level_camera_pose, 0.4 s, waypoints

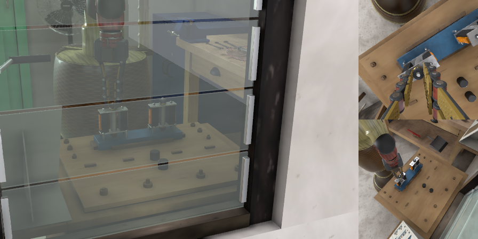R -189 436 1362, 0 100 0, 99 0 -12, 19. Base. Camera 596, 1 34 94, 100 -2 0
R453609590500600500599500488019 B500500500

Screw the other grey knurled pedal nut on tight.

R453609590500600500550500413000
